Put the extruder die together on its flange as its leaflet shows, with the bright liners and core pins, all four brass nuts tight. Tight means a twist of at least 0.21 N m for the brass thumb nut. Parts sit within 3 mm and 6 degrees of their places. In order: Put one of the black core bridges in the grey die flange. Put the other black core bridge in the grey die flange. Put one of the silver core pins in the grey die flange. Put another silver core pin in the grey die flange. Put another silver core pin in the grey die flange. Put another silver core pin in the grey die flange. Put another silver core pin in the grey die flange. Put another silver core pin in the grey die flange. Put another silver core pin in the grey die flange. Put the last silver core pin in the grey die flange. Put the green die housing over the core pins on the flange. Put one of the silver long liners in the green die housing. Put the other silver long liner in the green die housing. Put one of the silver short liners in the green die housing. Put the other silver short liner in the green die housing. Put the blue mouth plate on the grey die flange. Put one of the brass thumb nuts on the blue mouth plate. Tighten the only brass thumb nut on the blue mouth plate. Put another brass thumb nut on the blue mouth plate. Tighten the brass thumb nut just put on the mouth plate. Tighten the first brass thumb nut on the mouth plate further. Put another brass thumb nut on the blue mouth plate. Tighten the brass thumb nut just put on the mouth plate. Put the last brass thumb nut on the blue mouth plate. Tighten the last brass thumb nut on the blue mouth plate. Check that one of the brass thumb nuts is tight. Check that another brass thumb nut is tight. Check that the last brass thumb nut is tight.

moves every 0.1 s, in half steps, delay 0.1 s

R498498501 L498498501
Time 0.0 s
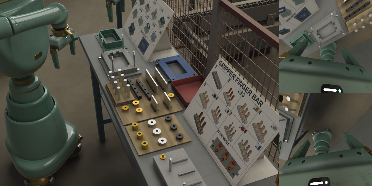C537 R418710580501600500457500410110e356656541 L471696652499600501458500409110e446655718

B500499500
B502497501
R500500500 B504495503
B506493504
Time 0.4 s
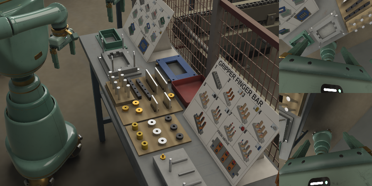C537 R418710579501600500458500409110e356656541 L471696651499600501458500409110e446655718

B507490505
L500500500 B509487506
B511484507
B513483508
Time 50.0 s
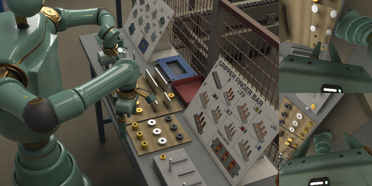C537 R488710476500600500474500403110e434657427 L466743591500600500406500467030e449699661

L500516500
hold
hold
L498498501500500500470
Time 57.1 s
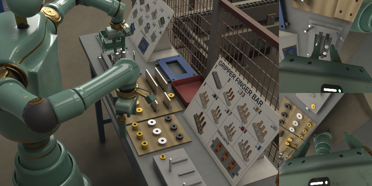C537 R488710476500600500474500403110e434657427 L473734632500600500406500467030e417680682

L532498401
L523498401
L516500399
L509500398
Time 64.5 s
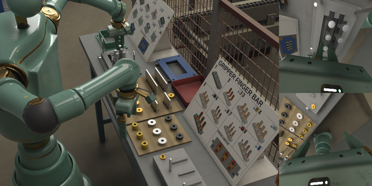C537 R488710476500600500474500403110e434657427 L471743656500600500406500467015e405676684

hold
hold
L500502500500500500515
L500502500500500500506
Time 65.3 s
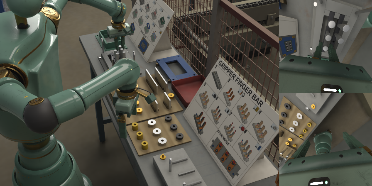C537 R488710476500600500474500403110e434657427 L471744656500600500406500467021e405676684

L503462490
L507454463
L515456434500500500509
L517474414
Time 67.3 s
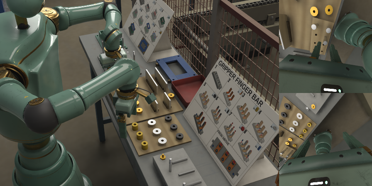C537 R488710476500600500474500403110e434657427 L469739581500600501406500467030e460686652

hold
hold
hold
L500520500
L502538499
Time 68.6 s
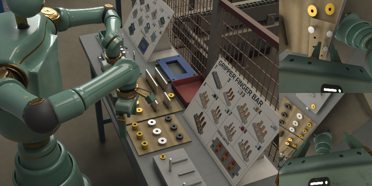C537 R488710476500600500474500403110e434657427 L469747580500600500406500467016e459693652

hold
L498496501
L498480501
L499456503
L502428510e500456511
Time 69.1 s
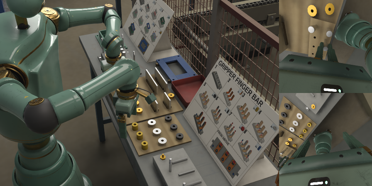C537 R488710476500600500474500403110e434657427 L469745580500600500406500467015e459691652

L505406524e493444520
L510404548
L515416570500500500500
L518434590
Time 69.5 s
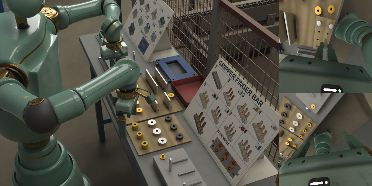C537 R488711476500600500474500403110e434657427 L471728586500600500406500467015e457681657

L519450602
L515468610
L511478614
L507488616
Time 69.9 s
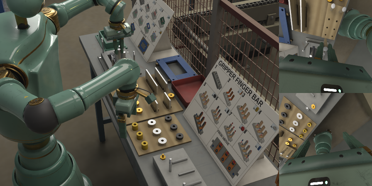C537 R488710476500600500474500403110e434657427 L474717606500600499406500467015e442676670

L503496617
L497500617
L490502616
L486504617
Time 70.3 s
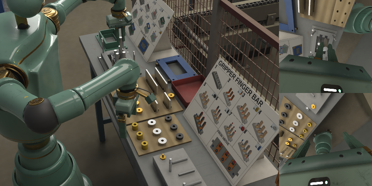C537 R488710476500600500474500403110e434657427 L475716630500600499406500467015e424676680

L483508614
L478514614
L475526605
L482558568
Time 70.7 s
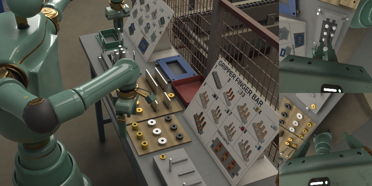C537 R488710476500600500474500403110e434657427 L471718655500600499406500467015e406676684

L492588529
L498586507
L500564500
L499534498
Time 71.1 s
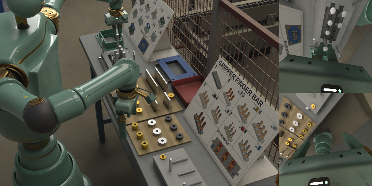C537 R488710476500600500474500403110e434657427 L468733664499600500406499467015e399676685

L499514498
hold
hold
L500500500
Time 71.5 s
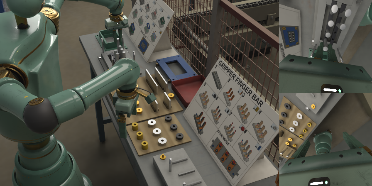C537 R488710476500600500474500403110e434657427 L468738664500600500406500467015e399676685

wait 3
L499500498
L499502496
L499506496
L499510498
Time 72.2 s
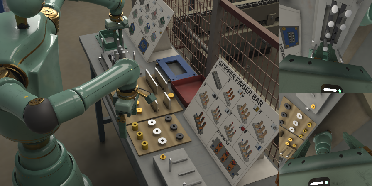C537 R488710476500600500474500403110e434657427 L468738664500600500406500467015e399676685

L500510500
L500510500
L498510501
L498510501
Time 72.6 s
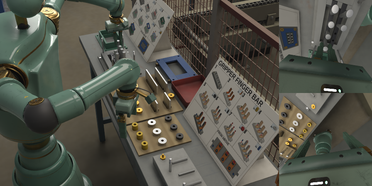C537 R488710476500600500474500403110e434657427 L468741663500600500406500467015e400676685

L500510500499500498500
L500510500
L500510500
L500508500
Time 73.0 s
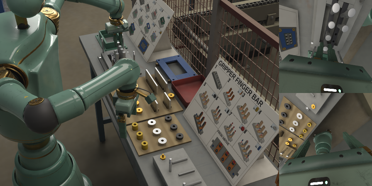C537 R488710476500600500474500403110e434657427 L468743663500600500406500467015e400676685

L500504500
hold
hold
L500500500
hold
hold
hold
L500498500
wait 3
L500500500500500500514
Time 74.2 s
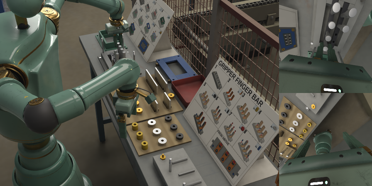C537 R488710476500600500474500403110e434657427 L468744663500600500406500467015e400677685

L500500500500500500506
hold
hold
L498496501
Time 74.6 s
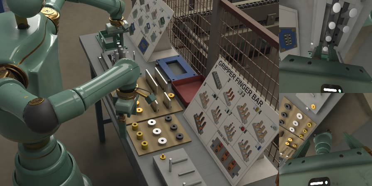C537 R488710476500600500474500403110e434657427 L469744663500600500406500467021e400677685

L498484501
L499470496
L502458473
L508454443500500500509
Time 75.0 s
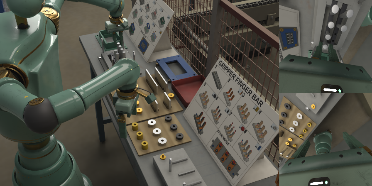C537 R488710476500600500474500403110e434657427 L468740663500600500406500467021e399676685

L512468416
L514486400
L516498395
L516500395
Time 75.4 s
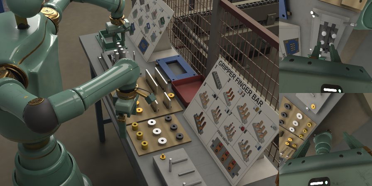C537 R488710476500600500474500403110e434657427 L472734644500600500406500467030e408677684

L516498395
L516498395
L516498393e593510459
L516500393e594502450
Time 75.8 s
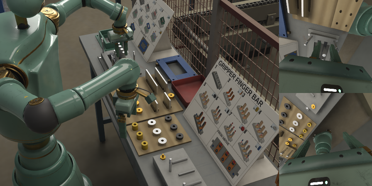C537 R488710476500600500474500403110e434657427 L476734622500600500406500467030e427681679

L516498395
L516498395
L516498393
L516500393
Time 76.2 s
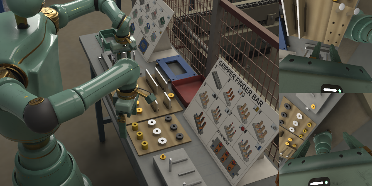C537 R488710476500600500474500403110e434657428 L480734599500600500406500467030e447682667

L516500395
L516502399
L512512427
L507522457
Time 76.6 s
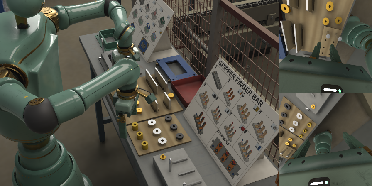C537 R488710476500600500474500403110e434657428 L483735577500600500406500467030e463682649

L502522482
L500512496
L500504500500500500500
hold
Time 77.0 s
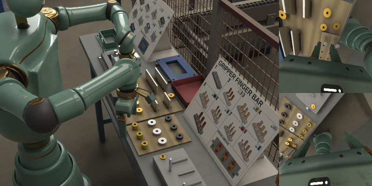C537 R488710476500600500474500403110e434657428 L484739574500600500406500467030e466684644

hold
hold
L498520501
L498540501
L498542501
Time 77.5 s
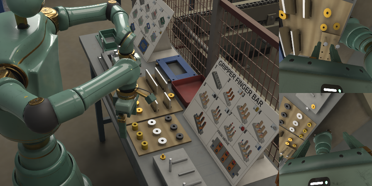C537 R488710476500600500474500403110e434657427 L484740574500600500406500467030e466685644

L500530500
L498516501
hold
hold
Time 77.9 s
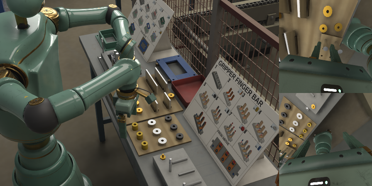C537 R488710476500600500474500403110e434657427 L484747574500600500406500467030e465689644

L499498498500500500470
hold
hold
hold
